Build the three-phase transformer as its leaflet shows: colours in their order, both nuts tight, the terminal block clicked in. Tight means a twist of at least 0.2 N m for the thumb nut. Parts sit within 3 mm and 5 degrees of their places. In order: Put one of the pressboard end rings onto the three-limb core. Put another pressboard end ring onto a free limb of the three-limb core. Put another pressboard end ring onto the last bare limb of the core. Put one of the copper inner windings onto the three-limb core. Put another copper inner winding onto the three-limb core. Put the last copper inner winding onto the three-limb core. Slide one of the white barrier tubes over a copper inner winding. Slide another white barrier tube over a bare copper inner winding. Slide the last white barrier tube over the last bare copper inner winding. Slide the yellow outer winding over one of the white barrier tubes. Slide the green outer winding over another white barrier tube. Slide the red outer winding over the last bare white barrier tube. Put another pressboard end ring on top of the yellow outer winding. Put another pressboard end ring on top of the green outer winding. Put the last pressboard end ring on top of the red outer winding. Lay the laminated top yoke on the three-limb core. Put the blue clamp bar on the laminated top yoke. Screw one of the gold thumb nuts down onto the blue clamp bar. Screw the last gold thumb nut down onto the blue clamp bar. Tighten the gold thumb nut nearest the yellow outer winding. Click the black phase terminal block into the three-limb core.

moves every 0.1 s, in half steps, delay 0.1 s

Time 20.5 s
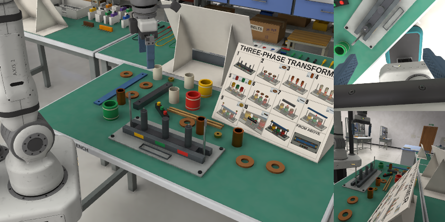C533 R485625516500600500526501403110e411553462

hold
R504508504
R511520513500502500467
R522542528
R533564543500504500500
R542584555500506500500
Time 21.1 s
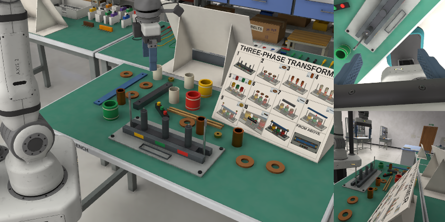C533 R490635523500600500523500403079e417554467

R549596562500508500500
R553602566500508500500
R553602568500506498500
R553602568502506498500
R553602566502508498500
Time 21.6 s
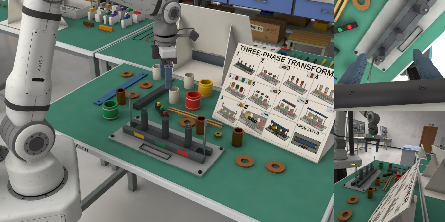C533 R502658538500600500518500402077e437560484

R553604564502508500500
R551604564500506500500
R549606562500506498500
R546610558502506498500
R538606549502506498500
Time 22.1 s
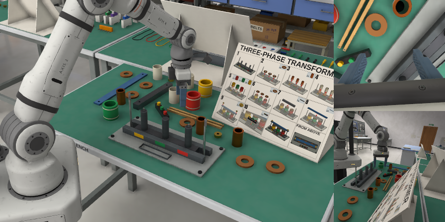C533 R514685553499600500512500401077e457575502

R529594536
R518572524500502498500
R509550511
R506526504
R502510500
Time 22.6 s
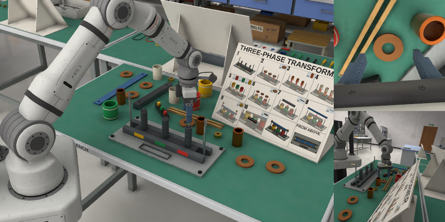C533 R518702559500600500510500400077e465585510

hold
hold
hold
R500482500
R500462500500498500500
R500436500500488500500
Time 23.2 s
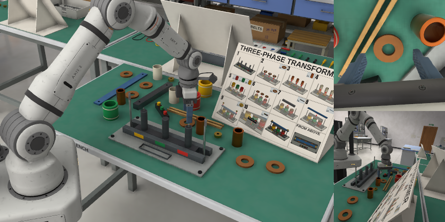C533 R519699559500600500510500401077e464584509

R498428500500474500491
R500444502500454500500
R500478502500440500500
R500526502500438502500
R498564500500444502500
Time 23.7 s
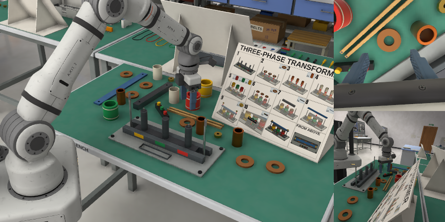C533 R518692559500600500552500415068e461581507

R500586500500462500500
R500590500500478500500
R500572500
R500548500500498500480
R500520500
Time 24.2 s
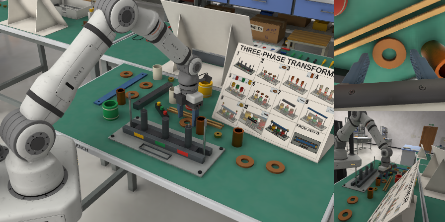C533 R519709559499600500564500423068e467589512

R498506500
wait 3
R500500500
hold
hold
R498484500
R496464498
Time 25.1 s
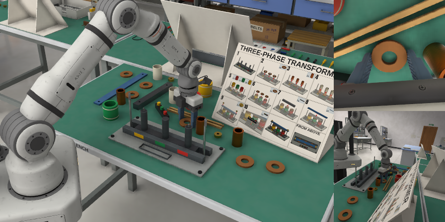C533 R518710559500600500564500423058e467589512

R489432493500502500500
R477410486500504500500
R454398476500510500500
R433402465500516500500
R413416455500520500500
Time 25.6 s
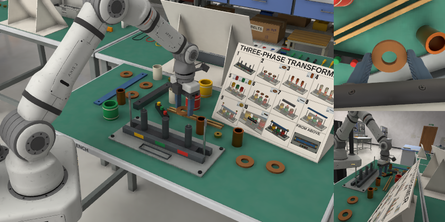C533 R512690556500600500560500420058e455574503

R402432448500522502500
R394450445500522502500
R394466445498522502500
R409490453498520502500
R431514464500516502500
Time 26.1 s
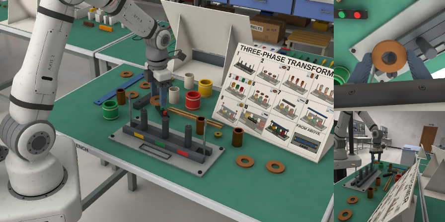C533 R487676543500600500544500410058e435560488

R462528479500510502500
R483528491
R494518498
hold
hold
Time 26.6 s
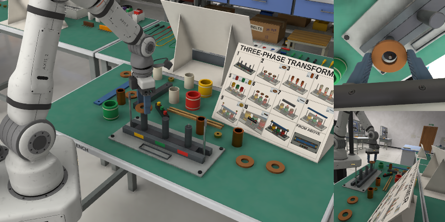C533 R480682539499600500539500408058e434560488

hold
hold
R500500498
hold
R500502498
R500504498
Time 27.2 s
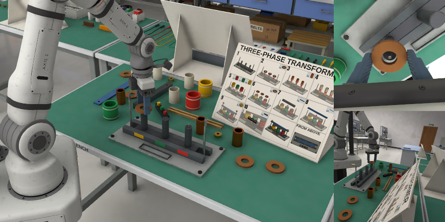C533 R480682538499600500539500408058e434560488

R500506498
R500508500
R500510500
R500508500
hold
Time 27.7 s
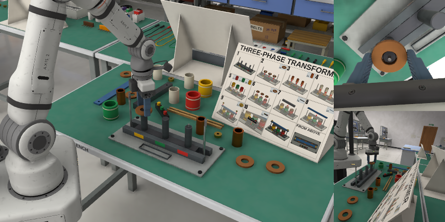C533 R480684538499600500539500408058e435561489

hold
R500500500
R500510500
R500522500
R500542500
R500556500
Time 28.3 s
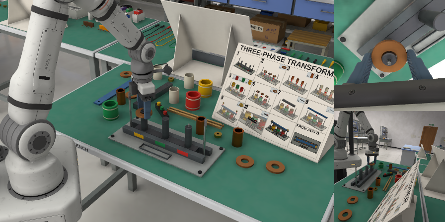C533 R480688538499600500539500408058e437562491

R500564500
R500560500
R498544500
R500528500500500500515
R500512500500500500509
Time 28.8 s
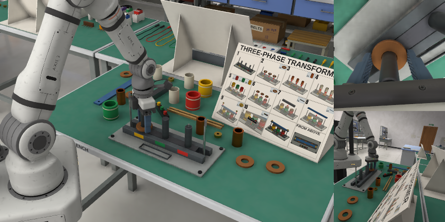C533 R480701538499600500539500408058e444567498

hold
R500500500
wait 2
R500484500
R500464500
R500428500
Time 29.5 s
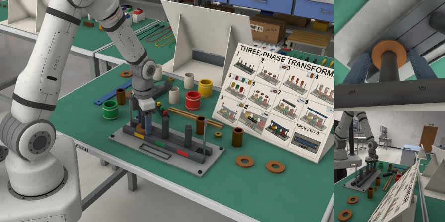C533 R480698538499600500539500408067e443566497

R502402498
R517386491500498500500
R537390483500496500511
R571408470500490500500
R596428457500486500500
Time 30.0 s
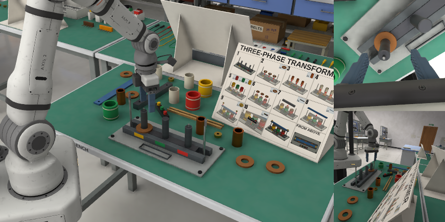C533 R487673535500600501542501409078e434559483

R614452449500484500500
R621468447498484500500
R625482446498484500500
R627492446498484500500
R627502444500482498500
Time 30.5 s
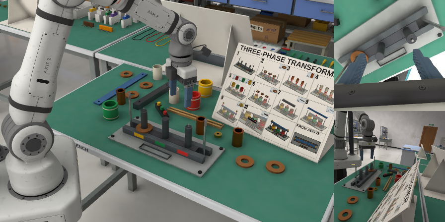C533 R517665522499600501554501416078e446562481

R627510444500482498500
R623522444500482498500
R621534447498484500500
R614554451498484498500
R606572454500486498500
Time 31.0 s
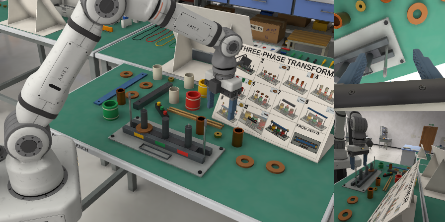C533 R548671509499600500566501425078e468574481

R587594461500488498500
R569608469500492498500
R543608483500494498500
R525594490
R510572497
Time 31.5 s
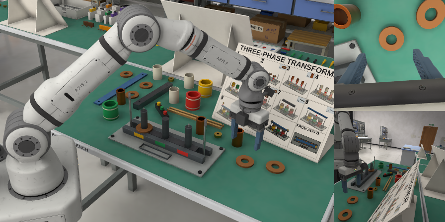C533 R563695502499600501571501430078e485591481

R504552498
R500528500
hold
hold
hold
hold
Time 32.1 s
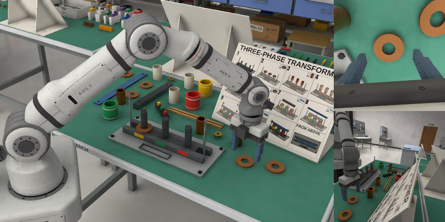C533 R564702502500600501571501430078e488594481

R500508502
R500516502
R502530502
R502534502
R502530502
R500520502
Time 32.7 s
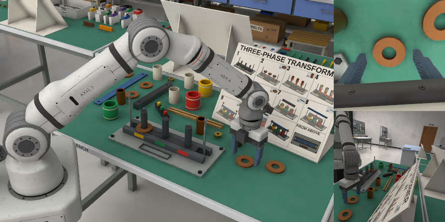C533 R564708502500600501571501430078e490597482

R500510500500498500500
hold
R500500500
R498498500500500500471
hold
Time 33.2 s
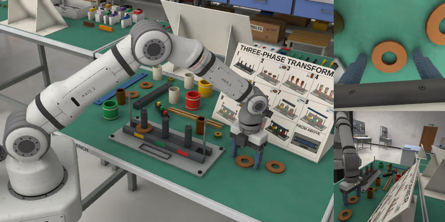C533 R564710503500600501572501430078e490598482

hold
hold
hold
hold
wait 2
R500478500
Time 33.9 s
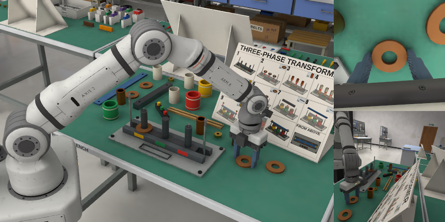C533 R564709503500600501572501430058e490598482

R500456500
R496428502
R492410503
R483390507
R471378510500498500500
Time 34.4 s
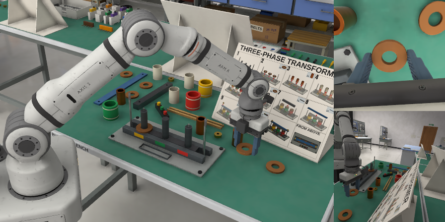C533 R562688504500600501572500431058e484589481

R453378516500496500500
R436386523500494502500
R415410531500492502500
R399434538500490502500
R384464543500490500500
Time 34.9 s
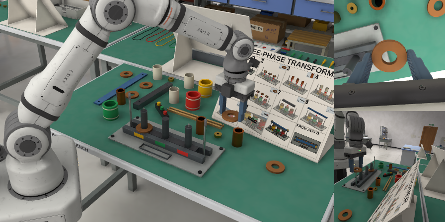C533 R545666510500600501576500435058e464571480

R376486546500490502500
R374506546500490502500
R376518546500488502500
R378530544500488500500
R384542543500490500500
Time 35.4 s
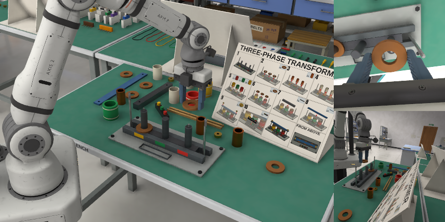C533 R514667521500600500582500442058e444561481

R407556535500492502500
R436564525502494502500
R467556513
R484540505
R494520502
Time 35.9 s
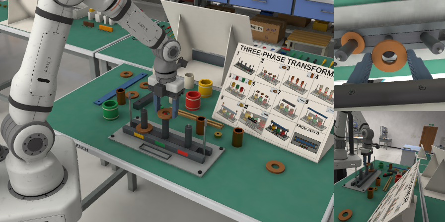C533 R498681526500600501584501446058e442561484

hold
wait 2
R502500498
hold
R500504498
R500508500
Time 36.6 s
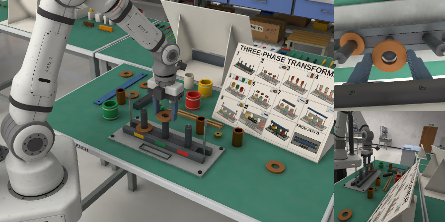C533 R499682526500600501584501446058e443562485

R500512500
R500510500
hold
hold
hold
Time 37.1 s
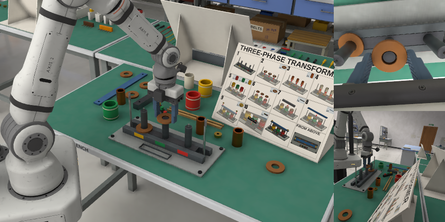C533 R499684526500600501584501446058e444562485

R500510500
R500524500
R500544500
R500556500
R498564498
R500560500
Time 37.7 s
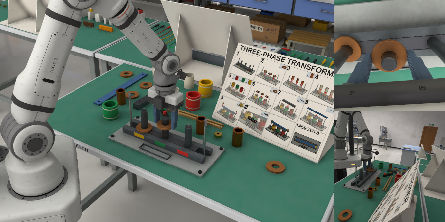C533 R499693526500600501584501446058e450566490

R500544500
R500528500500500500514
R498514498500500500509
hold
R500500500
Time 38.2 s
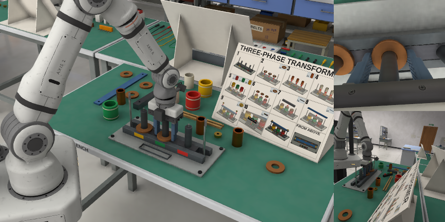C533 R499702526500600501584501446058e453569492

hold
hold
hold
hold
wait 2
R500482500
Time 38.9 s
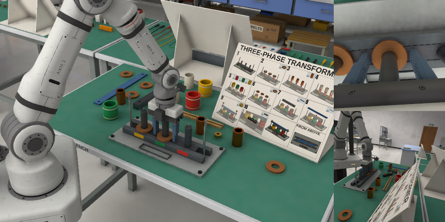C533 R499702526500600501584501445067e454569492

R500462500
R500426500
R500400500
R508380497500498500500
R521378492500496500511
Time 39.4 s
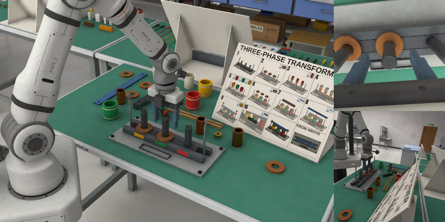C533 R499682526500600501584501446067e443562485

R552396482500492500500
R582422472498488500500
R609456463498484502500
R624480458500482502500
R630502454500482500500
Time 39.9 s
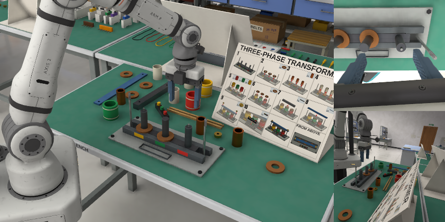C533 R520665519499600501590501456078e448563480

R630512452500482498500
R628522454498482498500
R628530454498482498500
R626538456500482498500
R624544456500482498500
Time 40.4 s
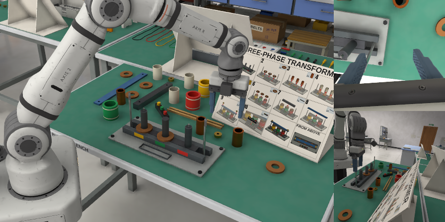C533 R553670508499600501596501470078e471577480

R622552458500482498500
R618562459500482498500
R609576463500484498500
R595588467500486498500
R570594476500490498500
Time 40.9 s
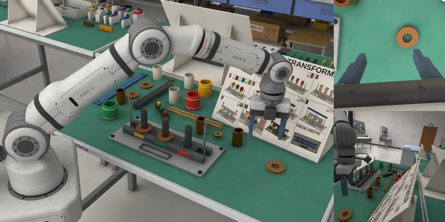C533 R581686498499600501599501485078e494602478

R547592484500494498500
R525570494
R510546499498498498500
R502522500
R500508500500500500500
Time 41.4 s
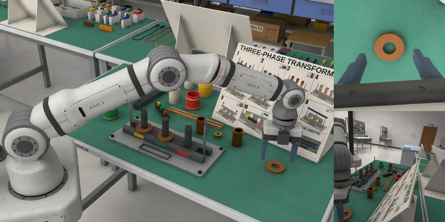C533 R587701495500600500599500488078e501614478

hold
hold
hold
R498506502
R500516502
R500528502
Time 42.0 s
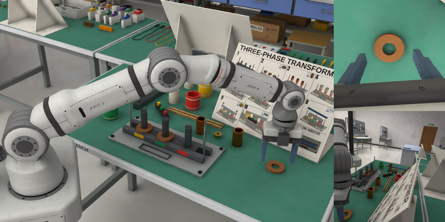C533 R587702496500600501599500488078e501615478

R500536500
R500530500
R500520500
hold
R500504500
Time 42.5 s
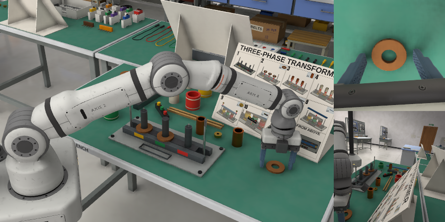C533 R587709496500600500599500488078e502619478

hold
R500500500500500500470
hold
hold
hold
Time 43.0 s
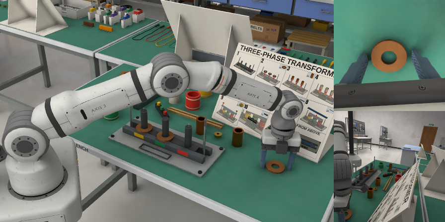C533 R587710496500600500599500488065e502619478

hold
hold
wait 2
R498482500
R496458502
R486420505500498500500
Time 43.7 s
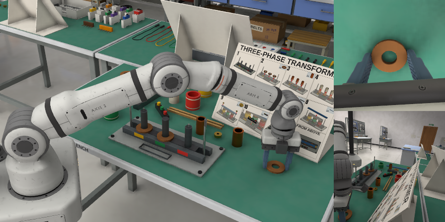C533 R587706496500600501599500488058e501617478

R473394508
R451380512500496500500
R428382518500494500500
R408394525500492500500
R393408530500492502500
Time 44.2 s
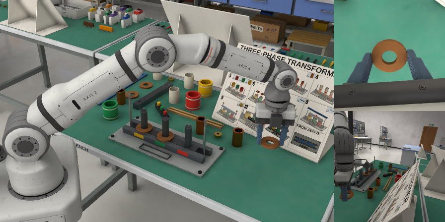C533 R576681499501600501600499491058e487592479

R379428532500490502500
R373440532500490502500
R367450534500488502500
R367456535500488502500
R365470537500488502500
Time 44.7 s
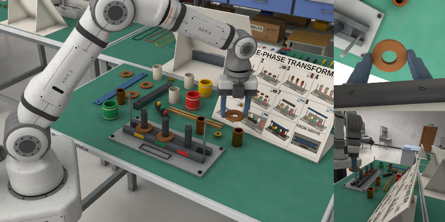C533 R545665507500600501600500500058e461569479

R369486536500490502500
R393516528500492502500
R422546520500494502500
R459576511
R484588505
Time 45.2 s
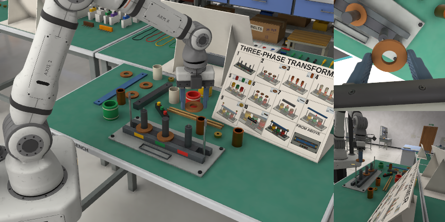C533 R518670514500600500600500507058e447562479

R496574502
R500550500
R498522500
hold
R500500500
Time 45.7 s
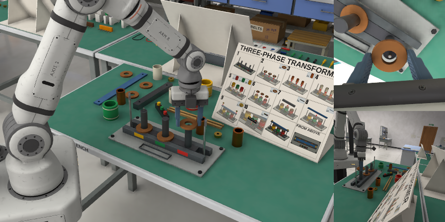C533 R517681514500600500600500507058e452565482

hold
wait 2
R502502500
R502504500
R500508500
R500510500
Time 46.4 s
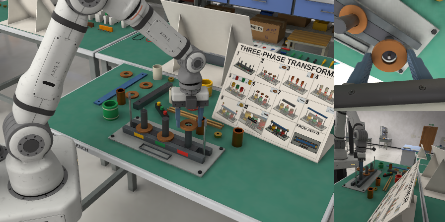C533 R518682514500600500600500507058e453566482

R500510500
hold
hold
hold
R498510500
R498524500
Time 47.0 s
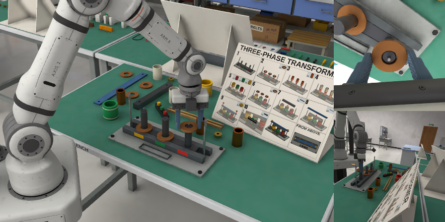C533 R518684514500600500600500507058e454566482

R500542500
R500556500
R500564500
R500560500
R500544500
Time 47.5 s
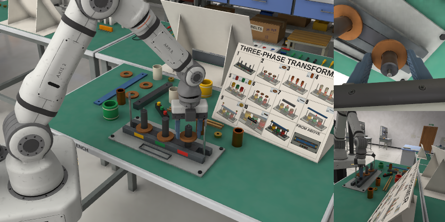C533 R518696514499600500600501507058e461571486

R500528498500500500514
R498514498500500500509
R500504500
hold
hold
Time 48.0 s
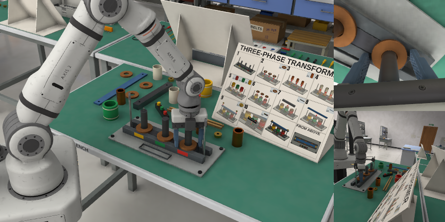C533 R518701514499600500600501507067e463573487

hold
R500484500
R500464500
R500428500
R500404502
R505396512500510500500
